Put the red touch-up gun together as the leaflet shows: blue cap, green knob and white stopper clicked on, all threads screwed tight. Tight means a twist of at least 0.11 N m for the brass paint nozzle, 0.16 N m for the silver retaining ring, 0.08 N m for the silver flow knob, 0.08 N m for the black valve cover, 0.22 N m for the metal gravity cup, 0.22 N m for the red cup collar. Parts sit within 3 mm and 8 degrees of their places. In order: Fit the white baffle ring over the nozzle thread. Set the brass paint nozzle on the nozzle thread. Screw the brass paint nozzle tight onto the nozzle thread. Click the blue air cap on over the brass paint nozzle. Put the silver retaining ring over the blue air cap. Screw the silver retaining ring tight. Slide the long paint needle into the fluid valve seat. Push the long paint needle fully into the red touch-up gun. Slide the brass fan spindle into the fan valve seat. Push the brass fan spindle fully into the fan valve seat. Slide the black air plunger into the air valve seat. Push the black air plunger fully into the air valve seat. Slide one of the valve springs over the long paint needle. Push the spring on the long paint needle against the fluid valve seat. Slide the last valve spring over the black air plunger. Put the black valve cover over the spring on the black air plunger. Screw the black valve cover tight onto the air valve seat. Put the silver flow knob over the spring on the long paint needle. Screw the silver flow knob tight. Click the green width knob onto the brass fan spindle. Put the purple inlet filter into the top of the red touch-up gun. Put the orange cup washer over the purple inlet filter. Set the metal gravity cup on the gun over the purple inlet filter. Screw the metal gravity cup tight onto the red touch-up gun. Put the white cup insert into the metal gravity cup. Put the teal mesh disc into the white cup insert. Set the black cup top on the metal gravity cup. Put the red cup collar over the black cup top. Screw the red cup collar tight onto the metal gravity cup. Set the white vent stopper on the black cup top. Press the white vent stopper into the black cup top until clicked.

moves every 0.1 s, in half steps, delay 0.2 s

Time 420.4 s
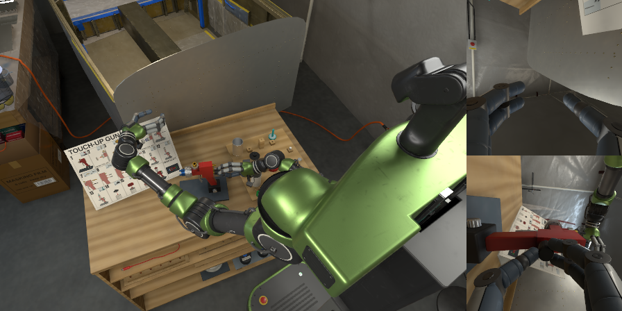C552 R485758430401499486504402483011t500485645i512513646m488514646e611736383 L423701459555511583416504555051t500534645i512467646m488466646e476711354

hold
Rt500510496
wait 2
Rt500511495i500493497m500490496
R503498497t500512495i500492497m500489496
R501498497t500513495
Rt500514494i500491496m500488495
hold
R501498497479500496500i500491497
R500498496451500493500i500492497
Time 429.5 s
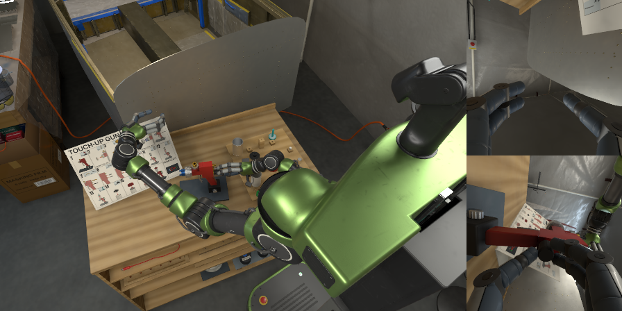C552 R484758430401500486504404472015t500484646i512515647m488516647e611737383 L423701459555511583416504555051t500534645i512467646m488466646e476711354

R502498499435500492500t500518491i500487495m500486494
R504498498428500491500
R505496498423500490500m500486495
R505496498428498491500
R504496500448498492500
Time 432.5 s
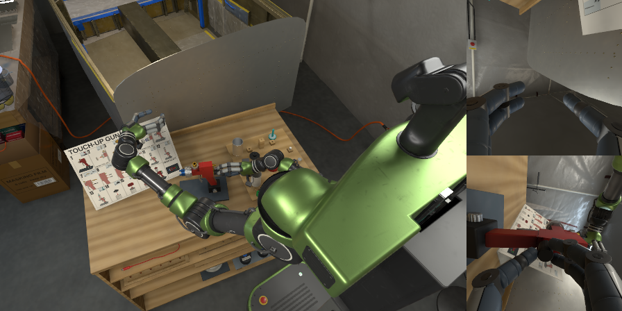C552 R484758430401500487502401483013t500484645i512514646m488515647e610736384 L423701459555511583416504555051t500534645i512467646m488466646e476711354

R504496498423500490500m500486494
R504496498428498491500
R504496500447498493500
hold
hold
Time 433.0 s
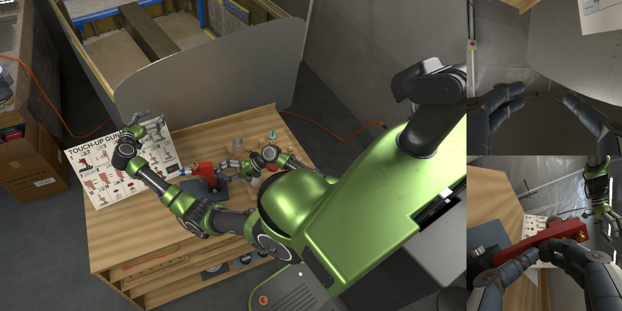C552 R484758430401500486496406533010t500486644i512512646m488514646e606735388 L423701459555511583416504555051t500534645i512467646m488466646e476711354

hold
hold
Rt500508497i500494498m500493497
R504498500510500502500t500501500i500499500m500499500
R504498500542500505500t500499500i500502500m500502500
R503500501579502511500t500498500i500503500m500503500
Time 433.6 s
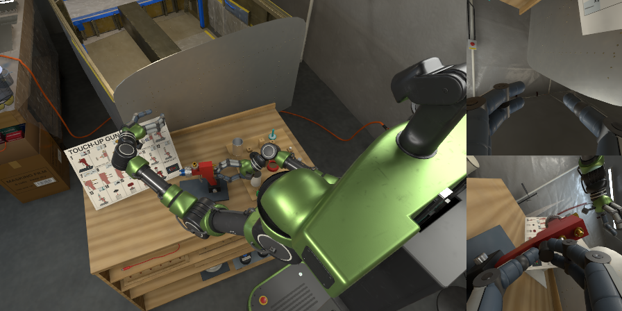C552 R484758430401500486495407537011t500485645i512513646m488515646e606735389 L423701459555511583416504555051t500534645i512467646m488466646e476711354

R503498501608502515500t500498500i500503500m500503500
R503498501615500517500
R504496500585500513500t500499499
R504498498546500506500t500499500i500501500m500502500
Rt500499500i500502500
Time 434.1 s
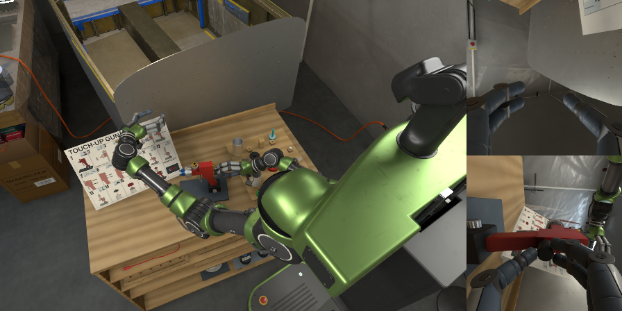C552 R484758430401500486504404473017t500482645i512516646m488518646e611736383 L423701459555511583417504555051t500534645i512467646m488466646e476711354

hold
Rt500499500
hold
hold
R506498499m500501500
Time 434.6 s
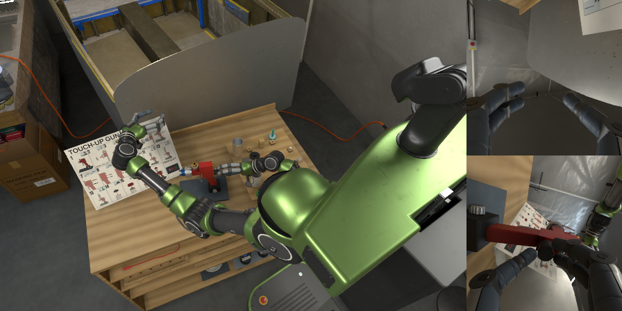C552 R484758430401500486504406466020t500481645i512518646m488519646e612737382 L423701459555511583417504555051t500534645i512467646m488466646e476711354

R511498500
R511500500
Ri500501500
Rt500499501
R504498500
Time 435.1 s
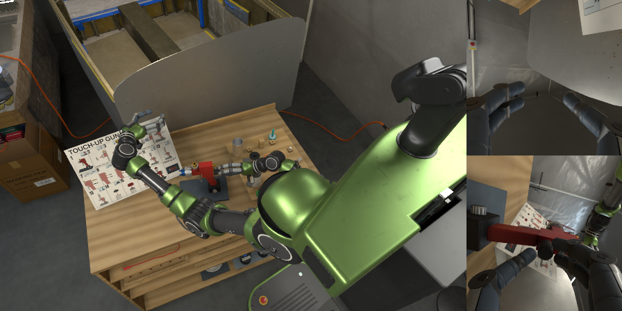C552 R485758430401500486504406466021t500481645i512519646m488520646e612737382 L423701459555511583416504555051t500534645i512467646m488466646e476711354

hold
Rt500499500
Rt500505500i500496500m500496500
hold
R502498499498500501500m500496500
Rt500504500i500496500m500496500
R502498499488500499500t500499500i500496500m500496500
R504498498463500495500t500503499i500499500m500499500
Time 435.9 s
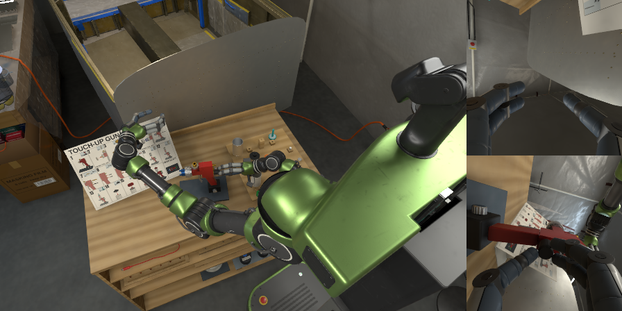C552 R486758430401500486504406467015t500484646i512516646m488516646e612737382 L423701459555511583416504555051t500534645i512467646m488466646e476711354

R503498497435500492500t500507497i500497498m500496498
R503500497414500490500t500511496i500495498m500494497
R501498497407500487500m500493497
R503498497404500486500m500492497
R504496498402498487500i500495498
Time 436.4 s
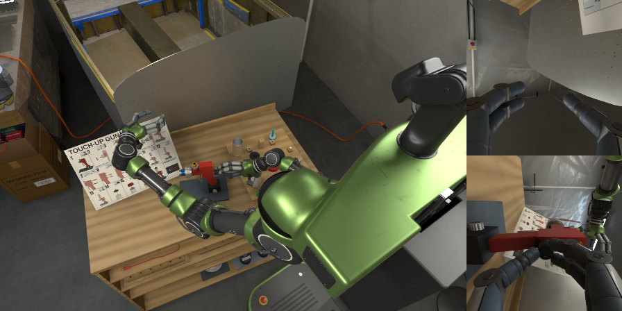C552 R486758430401500487500400503011t500486645i512514646m488516646e609736385 L423701459555511583416504555051t500534645i512467646m488466646e476711354

R503496497402498487500t500507497
R504496498403498489500
R503496497402500487500
R504496498404500486500
R504496498404500486500
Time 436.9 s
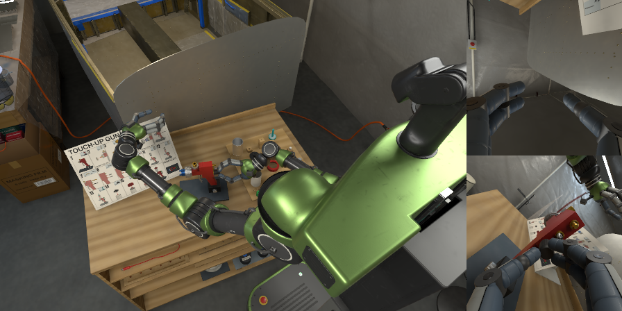C552 R486758430401500487491426567011t500487644i512513646m488516646e603734392 L423701459555511583416504555051t500534645i512467646m488466646e476711354

R502498499414498488500
R504498498440498494500
hold
hold
hold
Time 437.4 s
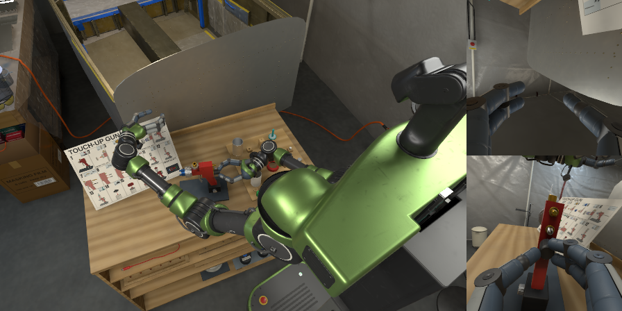C552 R486757429401500486487478597011t500487644i512514646m488516646e600732396 L423701459555511583416504555051t500534645i512467646m488466646e476711354

Rt500506498
R502500499507500501500t500503499i500498499m500496499
R502500499539500504500t500499500i500501500m500501500
R502500499575500510500t500498500i500502500m500502500
R502500499601500514500t500497500i500503500m500503500
R503500501612500516500t500497500i500502500m500503500
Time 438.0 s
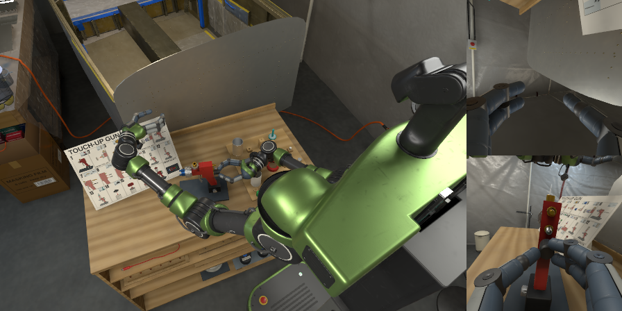C552 R486757429401500486487469594013t500486645i512515646m488517646e601732395 L423701459555511583416504555051t500534645i512467646m488466646e476711354

R503500501617500516500
R503498501617502518500t500498500i500501500m500501500
R503498501617502518500t500498500i500501500
R503498501617502516500t500498500
R503498501617500516500i500502500
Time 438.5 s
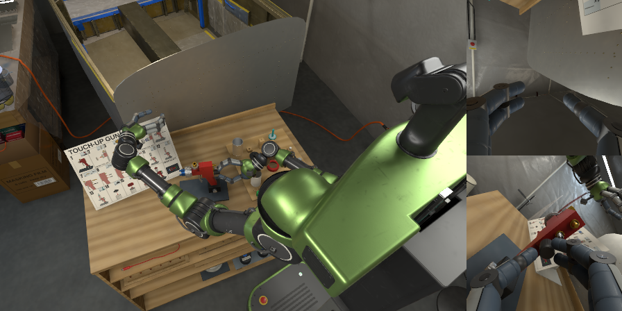C552 R485758430401500486495409542019t500482645i512518646m488519646e607735388 L423701459555511583417504555051t500534645i512467646m488466646e476711354

R503498501611500514500t500498500
R503496501579500511500
hold
R504498500514502502500t500500501
hold
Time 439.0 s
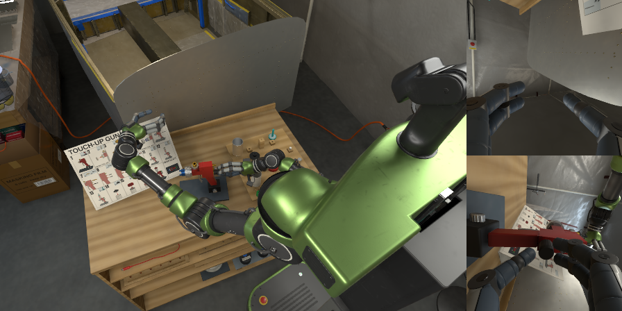C552 R485758430401500486504405469023t500479645i512520646m488519646e612737382 L423701459555511583417504555051t500534645i512467646m488466646e476711354

hold
hold
R502498499498500501500t500505500i500496501m500495500
R502498499496500502500
R502498499496500500500t500506500i500496500
R502498499491500500500t500504500i500494500m500495500
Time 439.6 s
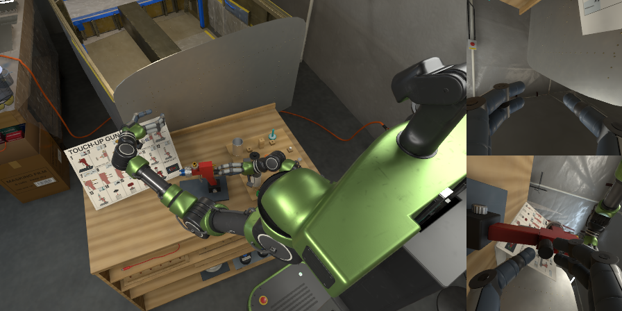C552 R486758430401500486505406466019t500482646i512518647m488518646e612737382 L423701459555511583416504555051t500534645i512467646m488466646e476711354

R504498498469500494500t500503498i500498499m500498499
R504498498441500491500t500506497i500496498m500495498
R503500497418500488500t500510495i500495497m500493497
R503500497407500489500t500509496
R503498497405500488500t500508497i500495498m500493497
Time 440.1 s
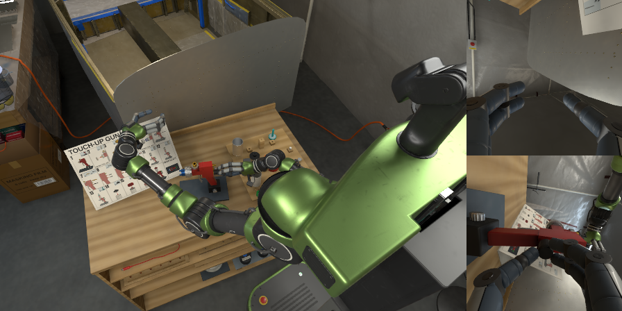C552 R486758430401500487502401487012t500485645i512514646m488515646e610736384 L423701459555511583416504555051t500534645i512467646m488466646e476711354

R504498498402498487500m500492497
R503496497402498487500
R504496498402498487500
R503496497405498488500
R504496498405498488500
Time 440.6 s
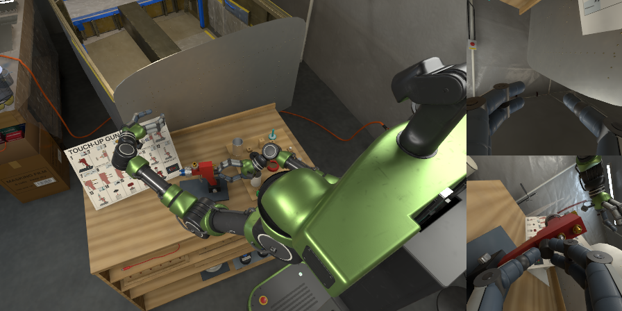C552 R486758430401500487493416554011t500486644i512514646m488515646e605734391 L423701459555511583416504555051t500534645i512467646m488466646e476711354

R504498498403500489500
R504496498407500489500
R504498498434500490500
R504498498
R504498498488500499500
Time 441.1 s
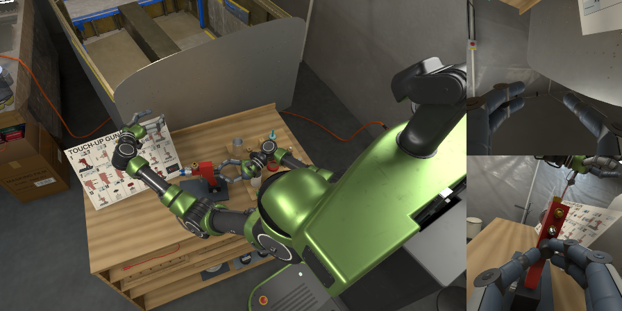C552 R486757430401500487488470595011t500486644i512514646m488515646e600732396 L423701459555511583416504555051t500534645i512467646m488466646e476711354

hold
hold
hold
Rt500503499i500497499m500496499
R504500498509500500500t500499500i500499500m500499500
R504500498540500506500t500498500i500502500m500502500
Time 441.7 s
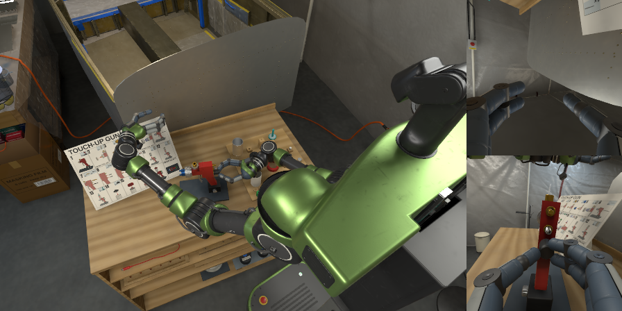C552 R486757430401500487487480597011t500486644i512514646m488515646e600732396 L423701459555511583416504555051t500534645i512467646m488466646e476711354

R504500498575500510500t500497500i500503500m500503500
R502500499601500514500i500503500m500503500
R503500501612500516500t500498500
R503500501617500516500
R503498501617500516500t500498500
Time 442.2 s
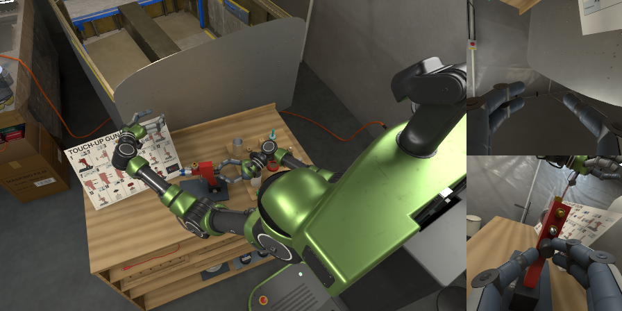C552 R486758430401500487489442581017t500483644i512518646m488518647e603734393 L423701459555511583417504555051t500534645i512467646m488466646e476711354

R503498501617500516500t500497501i500501500m500501500
R503498501617500516500
R503498501617502516500i500501500
R503498501612502516500i500501500
R503496501579502511500t500499500
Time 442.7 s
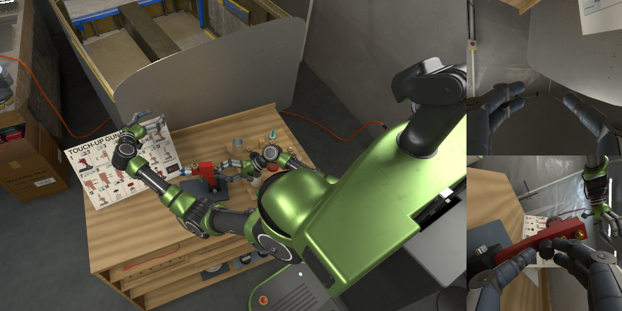C552 R486758430401500486499400509021t500480645i512519646m488519647e609736385 L423701459555511583417504555051t500534645i512467646m488466646e476711354

hold
R503498501514500502500
R502500499503500501500
R504500498
hold
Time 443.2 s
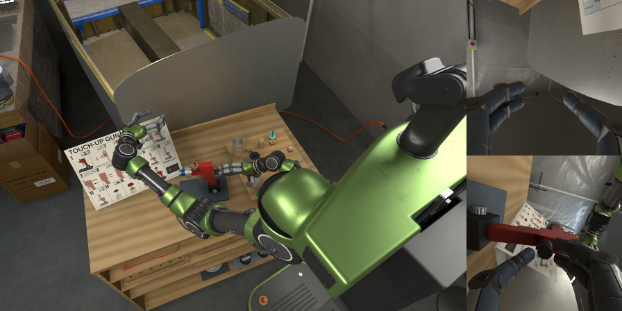C552 R486758430401500486505406466023t500479645i512519646m488519647e612737382 L423701459555511583416504555051t500534645i512467646m488466646e476711354

R504498498
R500498500
hold
hold
hold
hold
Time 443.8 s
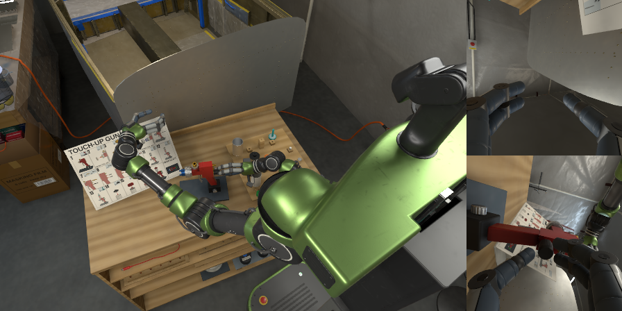C552 R485758430401500486505406466023t500479645i512519646m488519647e612737382 L423701459555511583416504555051t500534645i512467646m488466646e476711354

Rt500504500i500497500m500496500
R504498498497500499500t500505500i500496500m500495500
Rm500495500
R502498499491500500500t500505500i500496500m500495500
R502498499468500497500i500496500m500499500
R501498497442500493500t500501499i500499500m500498499
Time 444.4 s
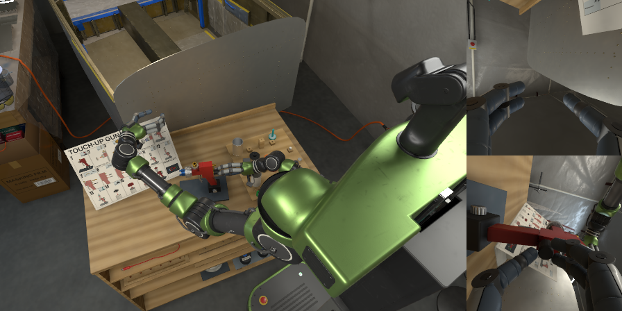C552 R485758430401500486504406467015t500483645i512516646m488516647e612737382 L423701459555511583416504555051t500534645i512467646m488466646e476711354

R503498497418500488500t500504498i500498499m500495498
R503498497408500486500t500506497i500497498m500493497
R503498497404500486500
R503498497402498487500t500506498i500497499
R503498497402498487500
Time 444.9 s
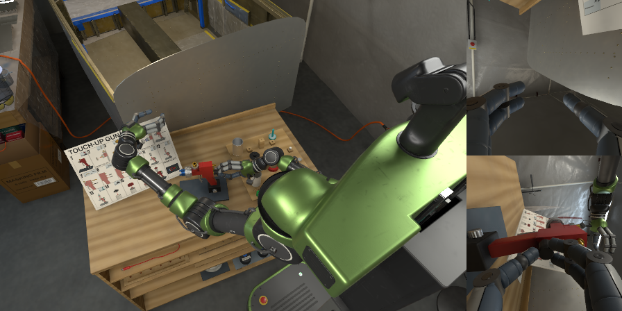C552 R485758430401500487498401514012t500485645i512514646m488515647e608736387 L423701459555511583416504555051t500534645i512467646m488466646e476711354

R505498498403498489500t500506498m500493498
R504498498403500489500i500496499
R504496498402500487500
R504496498404500486500
R504496498409498488500t500507498i500495498m500492497
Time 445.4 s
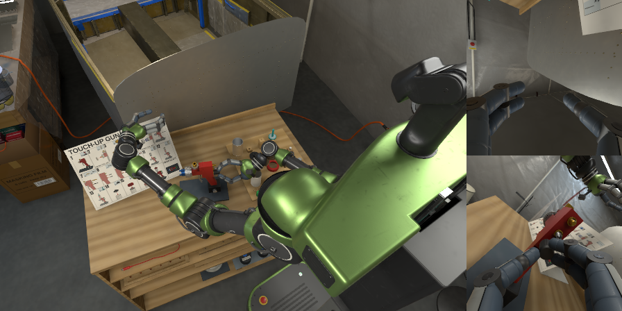C552 R485758430401500487490435575012t500486645i512514646m488515647e602733393 L423701459555511583416504555051t500534645i512467646m488466646e476711354

R504498498435498492500t500506498
Ri500496499m500493498
Rt500505498i500497499
hold
Ri500496499
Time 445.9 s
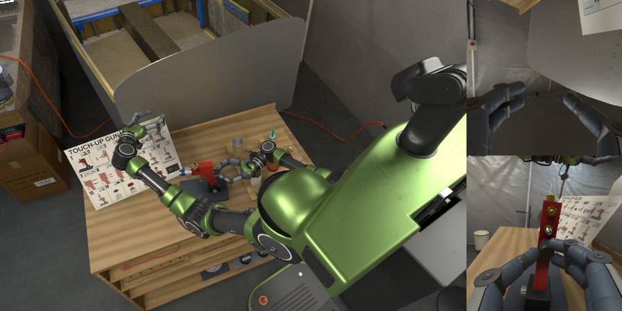C552 R485757429401500486487479597011t500486645i512514646m488515647e600732397 L423701459555511583416504555051t500534645i512467646m488466646e476711354

hold
Rt500502499i500498499m500496499
Rt500499500i500500499m500499500
R504500498521500504500t500499500i500502500m500502500
R504500498556500508500t500497500i500503500m500503500
R504500498589500513500t500497500i500504500m500504500
R503500501608500515500t500497500
R503498501615500517500
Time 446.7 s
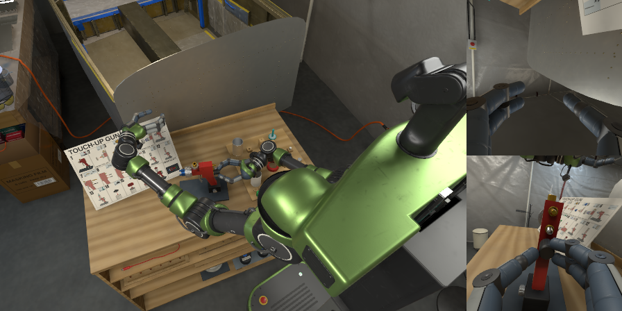C552 R485758429401500486487463592017t500484645i512517646m488517647e601733395 L423701459555511583416504555051t500534645i512467646m488466646e476711354

R503498501617500516500t500498500
R503498501617502516500
R503498501617502516500m500500499
R503498501617502516500t500499500
R502496504617500518500i500500501
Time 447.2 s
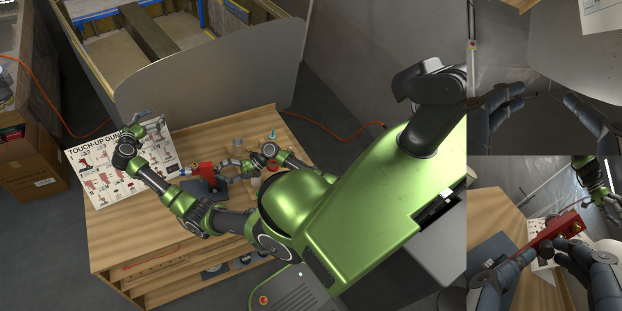C552 R485758430401500486495406534022t500480645i512519646m488520647e607735387 L423701459555511583417504555051t500534645i512467646m488466646e476711354

R503496501598500513500
R502498499561500508500
R504498498526502504500
hold
hold
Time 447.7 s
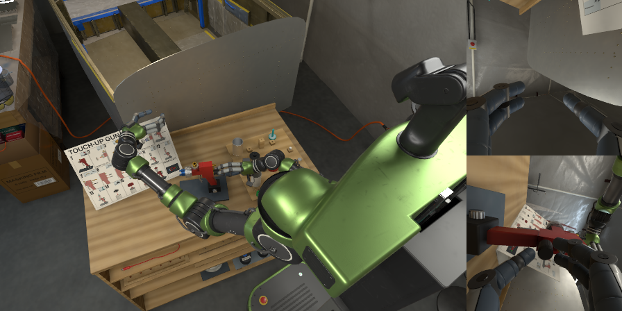C552 R485758430401500486505406467023t500480645i512520647m488520646e612737382 L423701459555511583417504555051t500534645i512467646m488466646e476711354

hold
Rt500503501i500495500m500496501
R502498499497500499500t500504501i500494500
Rt500504500i500494500m500495500
R502498499491500500500t500506500i500495500m500494500
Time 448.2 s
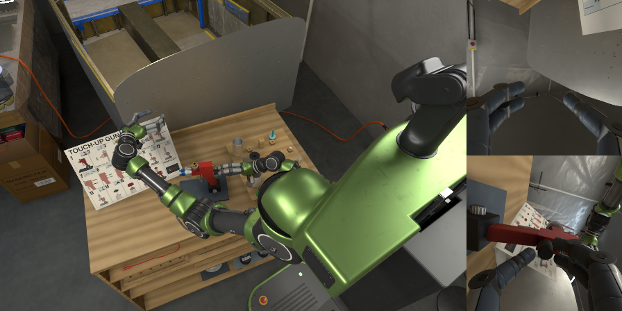C552 R485758430401500486505406467018t500481646i512516647m488518647e612737382 L423701459555511583416504555051t500534645i512467646m488466646e476711354

R504500498468500497500t500504499i500497499m500496499
R504500498442500493500t500507498i500495498m500494498
R504500498418500488500t500508496i500494497m500493497
R504498498407500487500
R504498498402498487500t500509497i500492498m500491497
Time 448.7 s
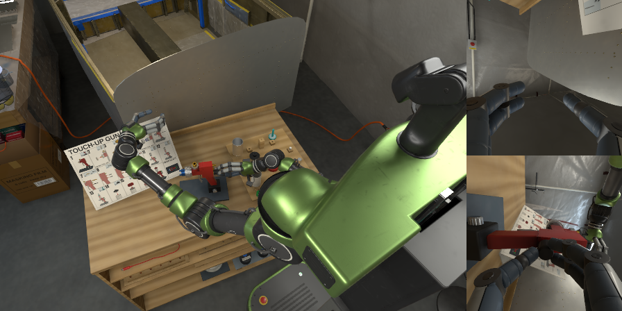C552 R485758430401500487501400493012t500485645i512513647m488515647e610736384 L423701459555511583416504555051t500534645i512467646m488466646e476711354

R504498498402498487500t500509497i500491497m500490496
R504498498404498486500
R504498498404500486500
R505498498404500486500
R505498498402500487500
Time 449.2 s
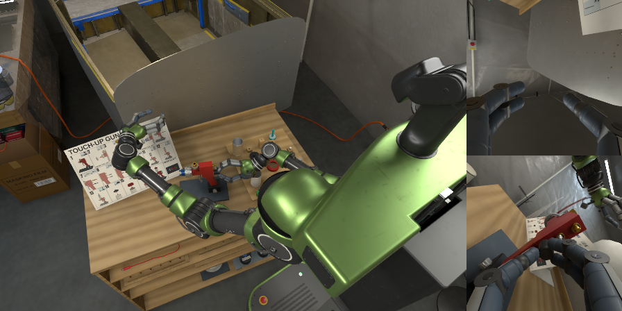C552 R485758430401500487492420559011t500486645i512513647m488515647e604734391 L423701459555511583416504555051t500534645i512467646m488466646e476711354

R505498498402498487500
R504498498407498489500
R504500498435500492500
R504500498465500496500
R505500498488500499500
